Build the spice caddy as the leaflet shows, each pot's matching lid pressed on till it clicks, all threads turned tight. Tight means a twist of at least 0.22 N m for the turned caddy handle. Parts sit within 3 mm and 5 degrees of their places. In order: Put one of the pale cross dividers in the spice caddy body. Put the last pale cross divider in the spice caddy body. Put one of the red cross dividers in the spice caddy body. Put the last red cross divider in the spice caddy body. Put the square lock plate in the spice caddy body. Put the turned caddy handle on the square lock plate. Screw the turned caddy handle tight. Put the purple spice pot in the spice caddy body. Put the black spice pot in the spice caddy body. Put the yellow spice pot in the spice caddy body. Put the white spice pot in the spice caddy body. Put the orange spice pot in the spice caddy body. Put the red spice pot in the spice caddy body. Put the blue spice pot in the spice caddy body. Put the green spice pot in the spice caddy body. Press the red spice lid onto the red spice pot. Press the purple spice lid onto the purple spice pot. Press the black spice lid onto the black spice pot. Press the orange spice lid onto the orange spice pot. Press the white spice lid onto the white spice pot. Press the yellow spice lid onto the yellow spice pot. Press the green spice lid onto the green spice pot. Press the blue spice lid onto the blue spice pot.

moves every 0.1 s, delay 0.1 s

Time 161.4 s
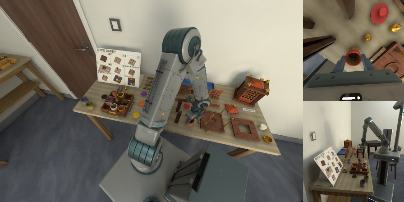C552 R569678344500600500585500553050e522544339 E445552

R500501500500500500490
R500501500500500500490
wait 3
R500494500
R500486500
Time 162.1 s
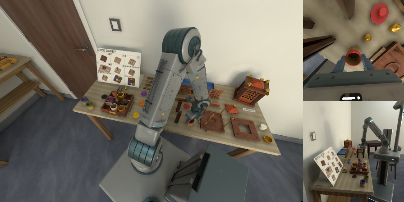C552 R568678344500600500585500553050e522544339 E445552

R499471501
R497458503
R494449507
R492447511
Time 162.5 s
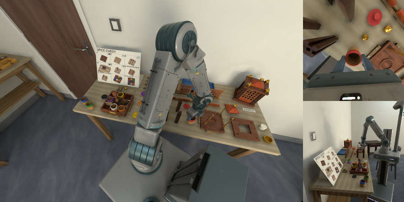C552 R568667345500600500585500553050e515538334 E445552

R487449517e467481477
R482453522e469484478
R474460528
R468468533
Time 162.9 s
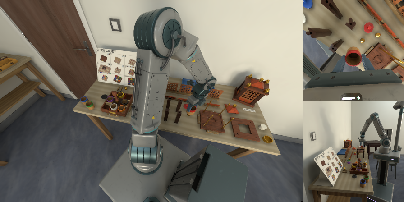C552 R563646351501600500585500553050e502530324 E445552

R462478535
R458487535
R455495533
R453499531
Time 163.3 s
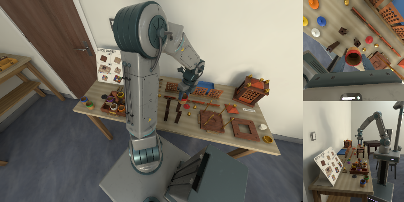C552 R550637363501600499585500552050e493527319 E445552

R451501529
R449501527e479502502
R448501524e478503502
R448501522
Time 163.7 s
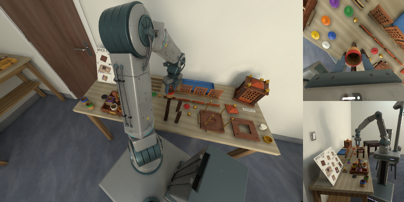C552 R528636377501600499585500552050e485527319 E445552

R447501521
R447501520
R446502518
R446502517
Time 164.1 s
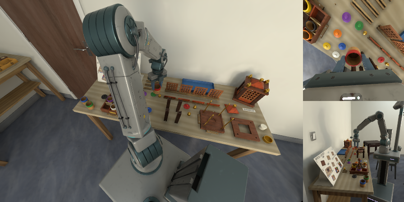C552 R506636386501600500585499553050e476529319 E445552

R445502516
R445502515
R445503514e474510504
R445503514
